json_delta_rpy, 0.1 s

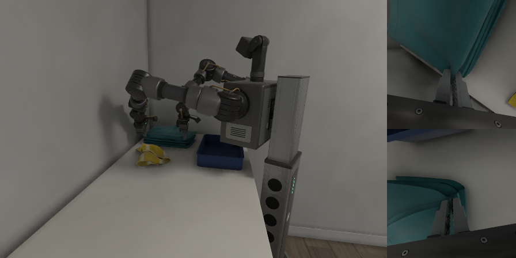R 461 -3 74, 13 -26 -96, -49 82 -30, 8. L 691 104 73, 31 -52 -80, -39 69 -60, 6. Base. Camera -330 1070 503, 54 -80 -27, -82 -57 3

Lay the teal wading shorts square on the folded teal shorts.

{"right": {"position": {"x": -0.2, "y": 0.8, "z": 0.9}, "grip": 0.22}, "left": {"position": {"x": -0.1, "y": 0.4, "z": 1.1}, "grip": 0.22}}
